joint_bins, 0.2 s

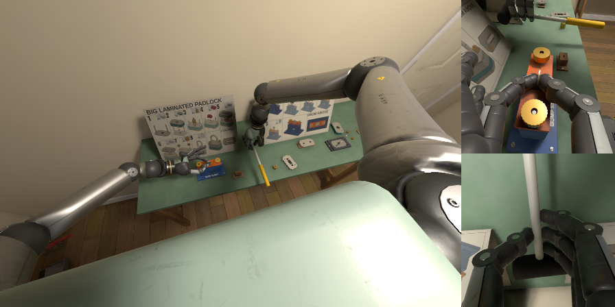R joints 87 40 -116 90 -61 -2 51, 537 -263 929, 0 1 -100, 4 100 1, 5, tips 0 -13 144, 23 10 147, 0 10 147, -23 10 146. L joints 40 42 -74 89 -28 25 121, 482 -5 953, 5 -94 -34, -100 -3 -4, 0, tips 0 8 144, 23 -77 145, 0 -5 146, -23 -77 146. Torso joints 889. Base. Head -16 58. Camera 122 -19 1601, 50 -15 -85, -28 -96 0

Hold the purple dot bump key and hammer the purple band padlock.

132 149 137 150 132 136 126 0 128 128 128 128 128 128 128 128 128 128 128 128 128 128 128 128 128 128 128 0 128 127 127 128 128 128 128 129 127 128 128 128 128 128 128 128 128 128
